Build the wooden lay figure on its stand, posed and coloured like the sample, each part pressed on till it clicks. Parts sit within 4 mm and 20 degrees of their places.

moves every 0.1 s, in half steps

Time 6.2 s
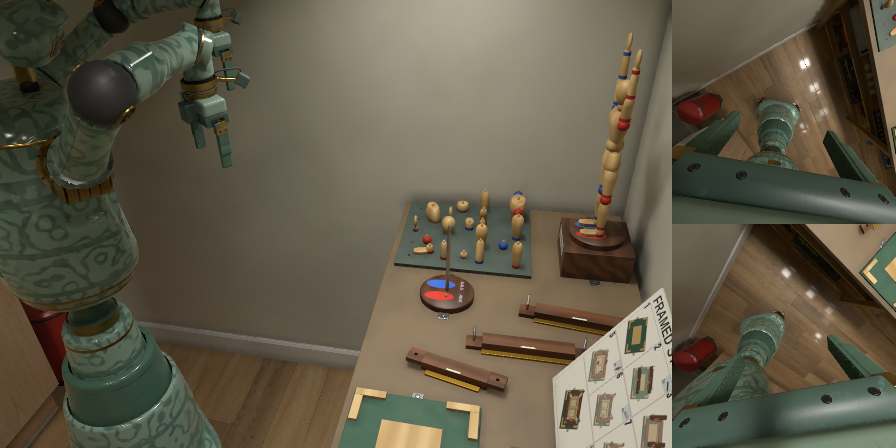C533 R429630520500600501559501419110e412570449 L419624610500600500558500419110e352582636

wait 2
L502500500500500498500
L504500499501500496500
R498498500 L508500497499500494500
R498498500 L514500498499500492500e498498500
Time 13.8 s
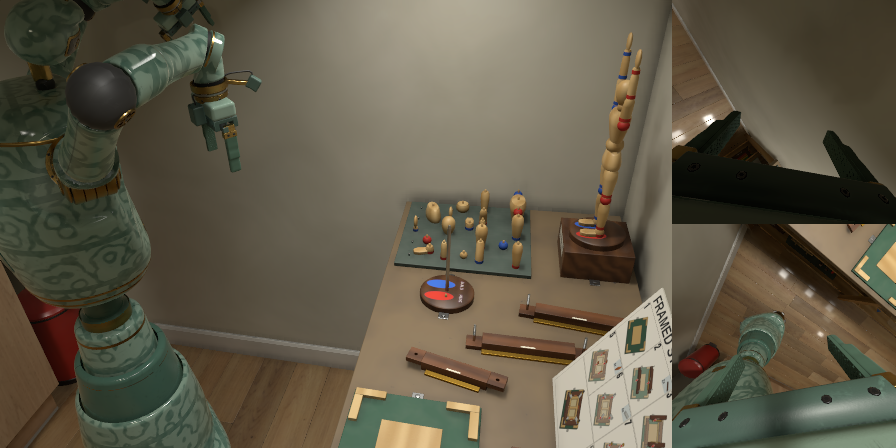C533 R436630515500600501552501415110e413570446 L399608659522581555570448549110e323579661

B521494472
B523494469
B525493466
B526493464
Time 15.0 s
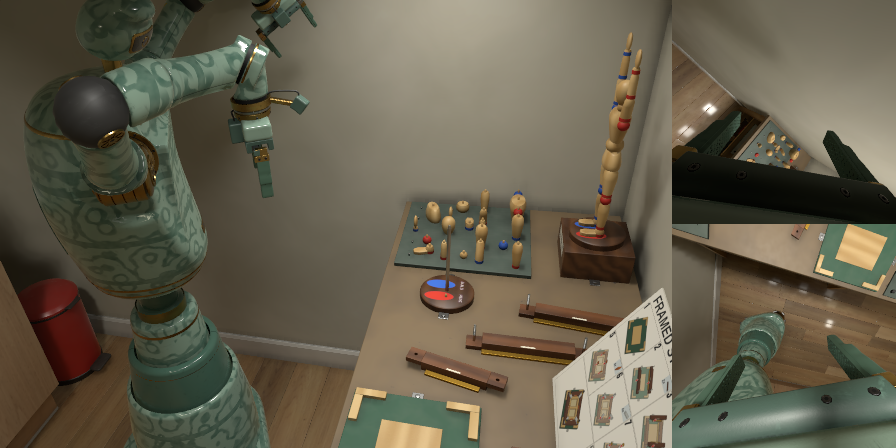C533 R459630488500600501522501402110e414570430 L471608637539581544582448523110e400579663

B534490453
B534490454
B534490453
B535490453
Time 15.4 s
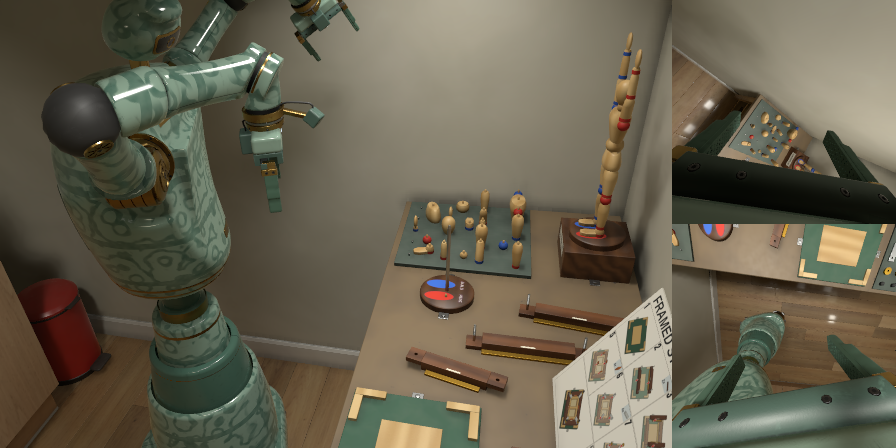C533 R465630477500600501510501401110e414570424 L494608623544581540584448514110e430579657

B534490453
B534490454
B533490455
B532491456
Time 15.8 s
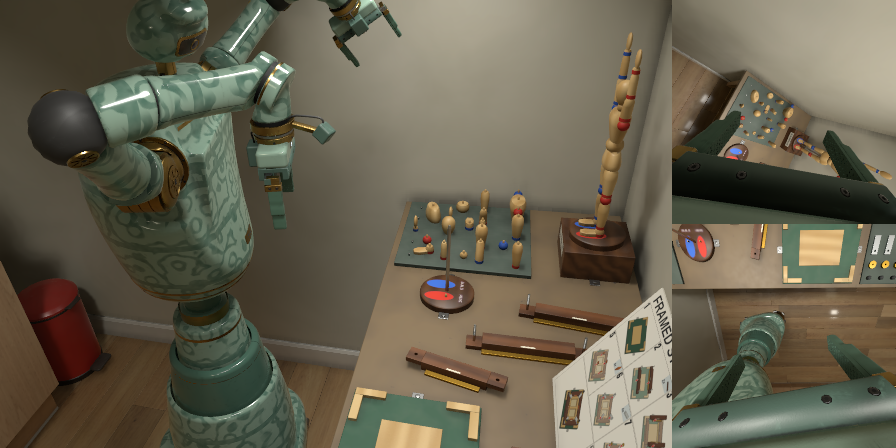C533 R470630462500600501495501400110e412570418 L521608602549581533585448501110e460579646

B531491457
B530492458
B529492460
B528492462
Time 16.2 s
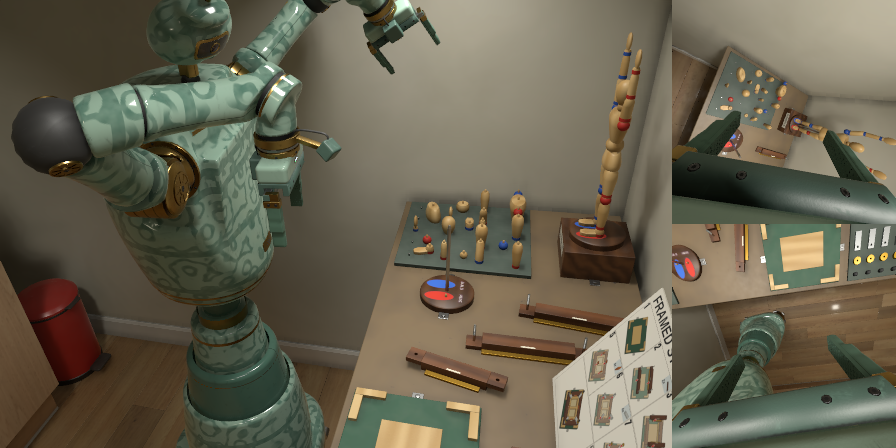C533 R472630449500600501483501401110e409570413 L540608582553581526585448490110e484579634

B527492464
B525493466
B523494468
B522494470
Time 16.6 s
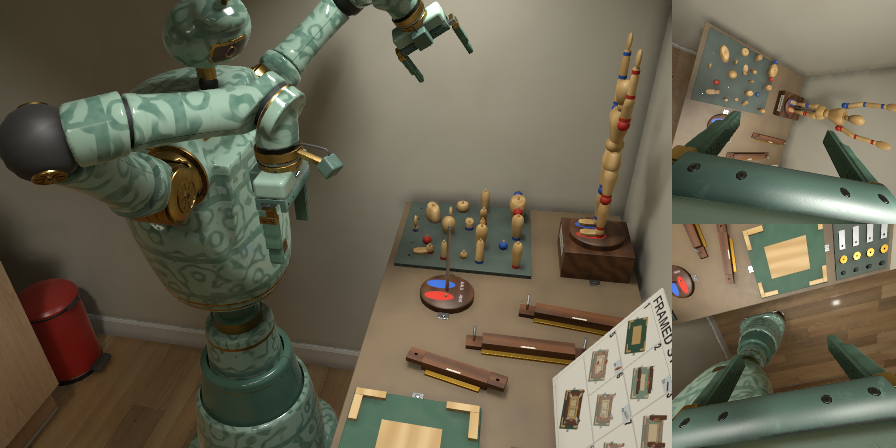C533 R474630439500600501473501404110e407570408 L554608564555581521583448482110e504579621

B520495472
B518495475
B516496479
B514496482
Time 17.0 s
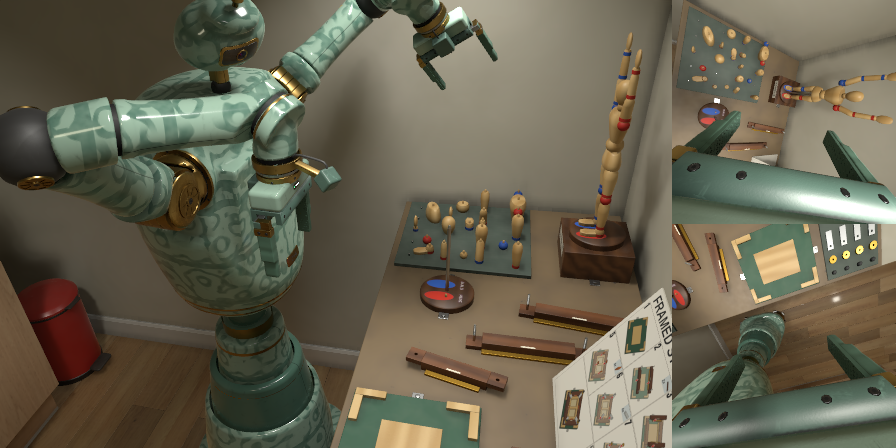C533 R474630431500600501466501406110e405570405 L563608550557581517582448476110e517579610

B511497484
B509497487
B507498490
B505499494
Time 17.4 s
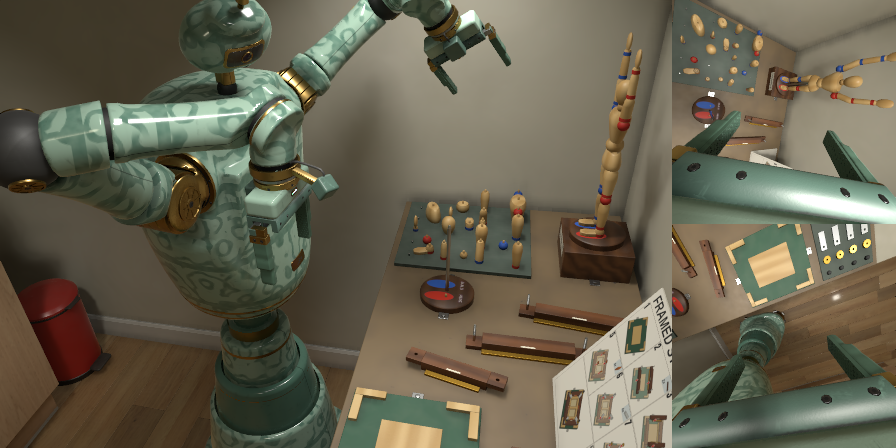C533 R473630427500600501463501407110e404570404 L567608542557581515581448473110e524579604

B503500497
hold
hold
hold
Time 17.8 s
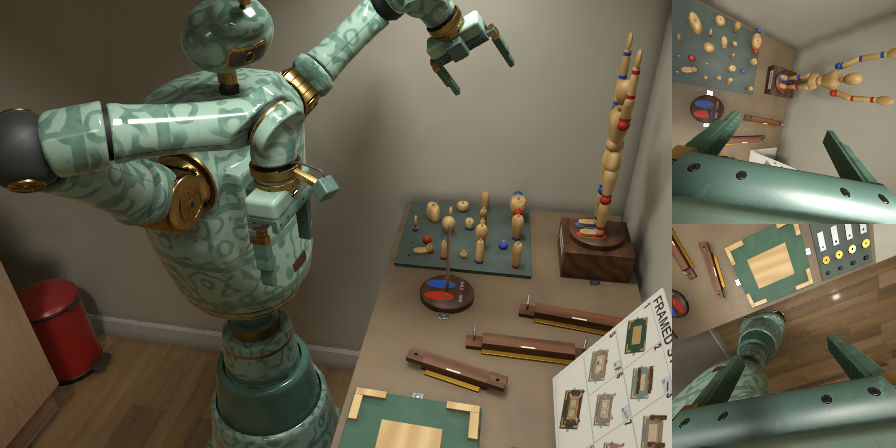C533 R473630426500600500462501407110e404570404 L568608541557581514581448472110e525579604

hold
hold
hold
R500506500e498492512 L500506500
R500520500e498506512 L500520500e494506501
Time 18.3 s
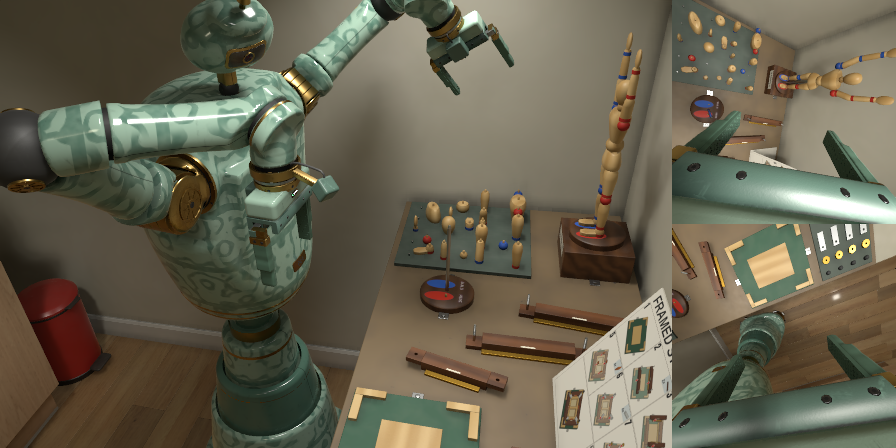C533 R473631426500600500462501407110e404569405 L568608541557581514581448472110e525579604

R500536500e505538497 L502538500e490516501
R502546500e510570473 L500546498e492526501
R501546496e505566478 L500544498e496530501
R501536496e501546494 L498532500e494526501
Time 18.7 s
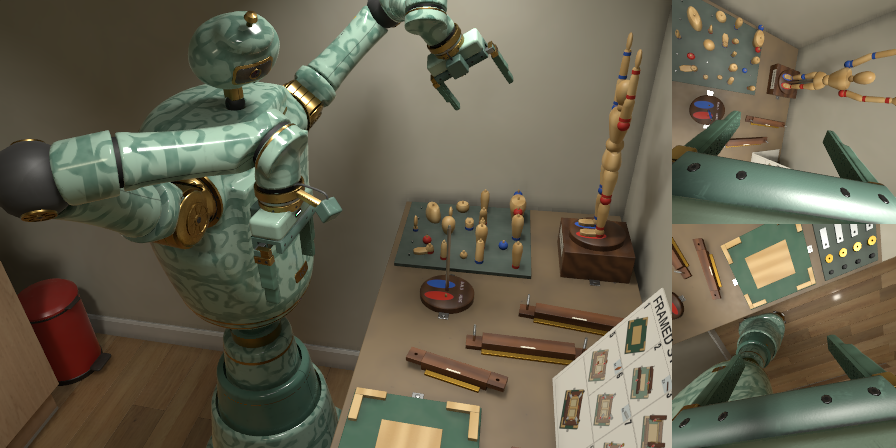C533 R474640426500600501462501407110e405580402 L568617541557581514581448472110e524584604

R500518500e500522502 L495514503e492512501
R500504502 Le494500501
hold
hold
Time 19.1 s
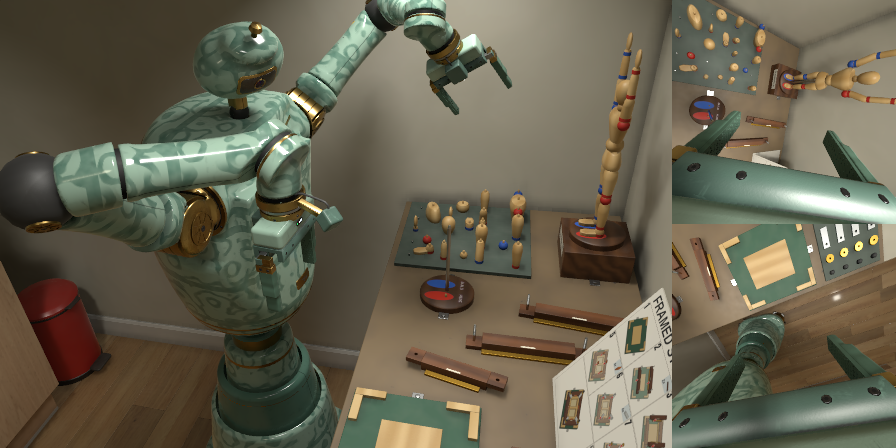C533 R474642426501600500462501407110e405583402 L568619541557581514580447472110e523585604

hold
L510528503501498504460
L519558509505494509460
L529588512506490513460
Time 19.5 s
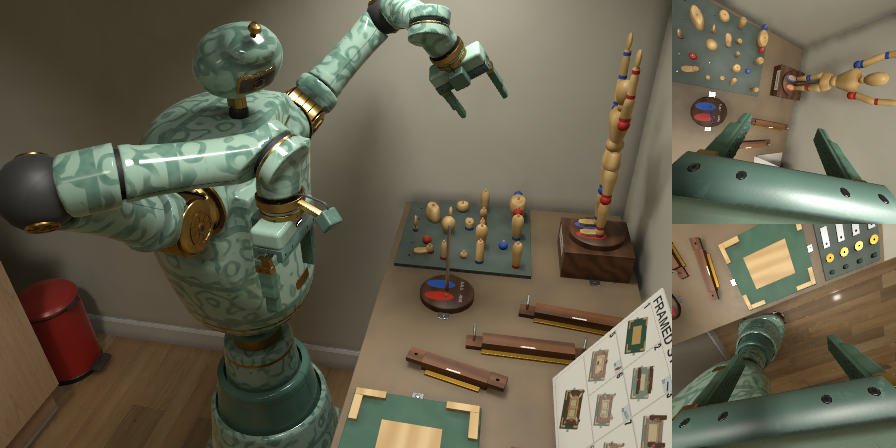C533 R474642426501600500462501407110e405583402 L570624542555582516582450473070e525587604

L534604515508488515470
L536612515508488517500
L536612515510488517500
L534612515508488517500
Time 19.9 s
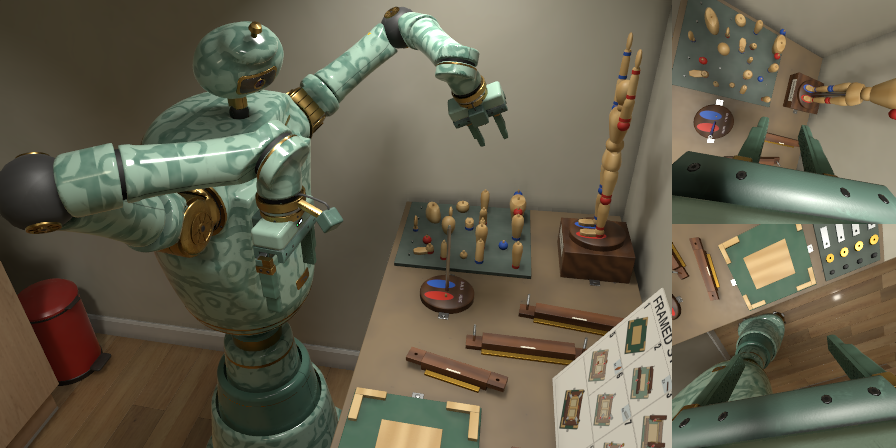C533 R474642426501600500462501407110e405583402 L576644544545586525589460477040e532596600

L534612515508488517500
L534610515508488517500
L534610515508488517500
L533610513508488517500
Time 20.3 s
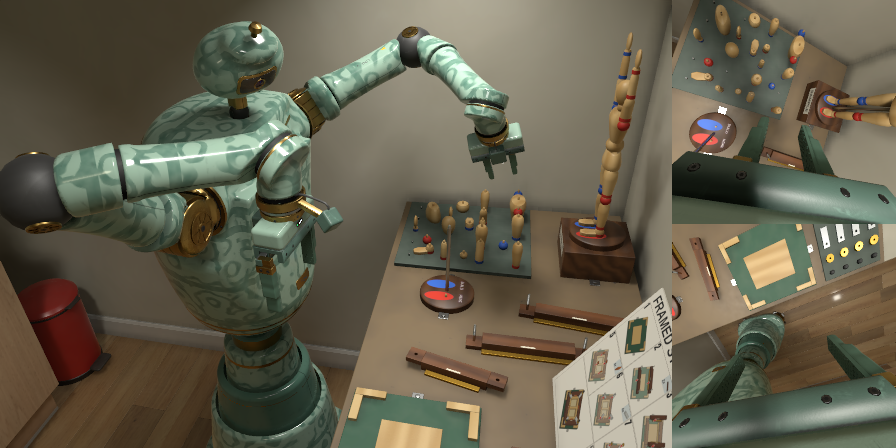C533 R474642426501600500462501407110e405583402 L585670548529589535596475485040e540606594

L533610513508488517500
L535608513506488515500
L537608513506488515500
L534608515506488517500
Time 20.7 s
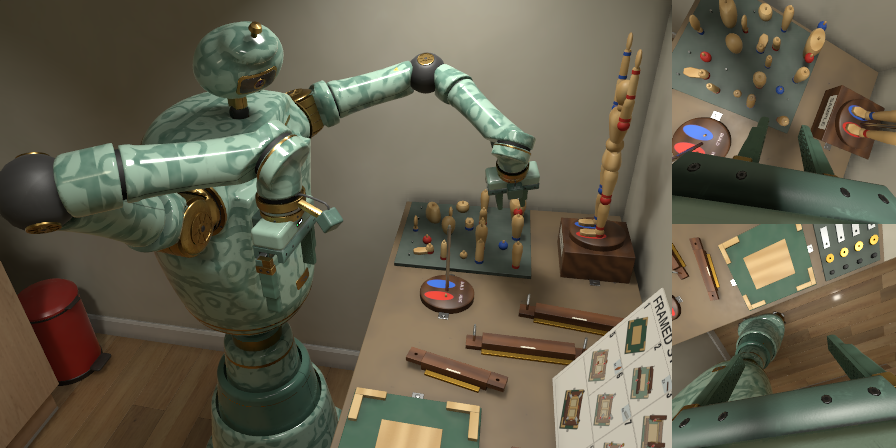C533 R474642426501600500462501407110e405583402 L592693550514590542599488493040e545620584

L533606513506490517500
L529592510504492513500
L523572507503494510500
L514538504501496506500
